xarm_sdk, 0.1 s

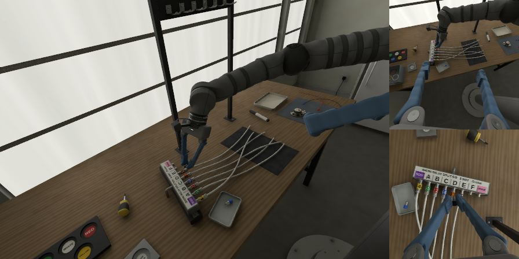R 745 -24 91, 24 35 -91, 90 -42 8, 10. L 404 139 413, 47 -54 -70, -82 -55 -13, 124. Camera 562 420 584, 24 -77 -59, -97 -22 -11
right.set_servo_cartesian([744.8, -23.7, 91.3, 175.1, -24.4, 66.9])
right.set_gripper_position(70)
left.set_servo_cartesian([403.6, 139.1, 412.5, -169.2, -44.5, -63.8])
left.set_gripper_position(850)

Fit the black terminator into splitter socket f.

right.set_servo_cartesian([768.7, -42.7, 91.4, 173.9, -24.5, 55.7])
right.set_gripper_position(0)
left.set_servo_cartesian([403.6, 139.3, 412.5, -169.2, -44.5, -63.8])
